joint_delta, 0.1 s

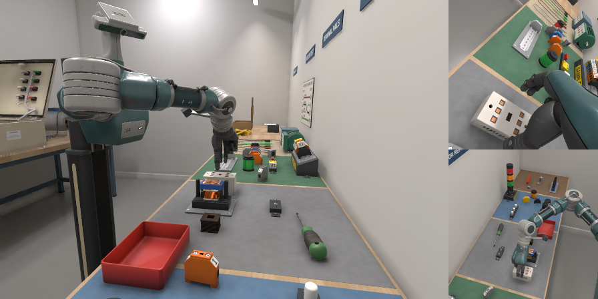R joints 97 42 -99 106 118 -56 -43, 456 -2 101, 0 -1 -100, -14 99 -1, 82, tips 15 -2 124, 24 95 126, 6 95 125, -10 41 65, -21 40 58. Torso joints 594. Base. Camera 713 -770 302, -30 94 -19, 95 30 0

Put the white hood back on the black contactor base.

R495501498500496504497499t500500500i500500500m500500500r500500500l501500500 B500500500
